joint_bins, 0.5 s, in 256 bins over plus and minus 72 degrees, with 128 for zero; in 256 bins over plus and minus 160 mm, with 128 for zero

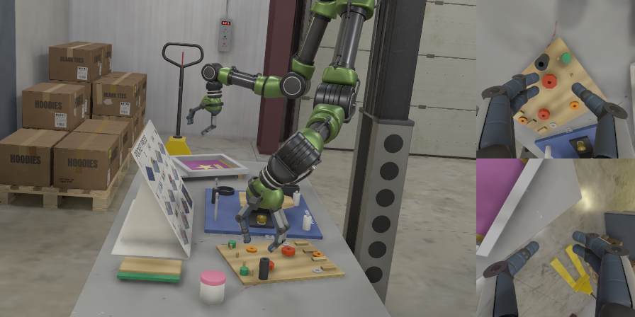R joints 24 7 91 0 -108 0, 521 -413 141, 46 -21 -86, 79 -35 51, 52, tips 0 -35 145, 12 34 146, -12 34 147. L joints 66 19 64 40 -89 81, 343 639 86, 0 0 -100, 87 -50 0, 50, tips 0 34 145, 12 -33 146, -12 -33 146. Torso joints 835. Base. Camera 492 1853 587, -6 -97 -24, -100 4 8

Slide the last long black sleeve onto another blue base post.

128 128 128 128 128 128 106 128 128 128 128 128 128 128 128 128 130 133 119 128 130 124 101 128 128 128 128 128 128 128 128 128 128 128 128 128
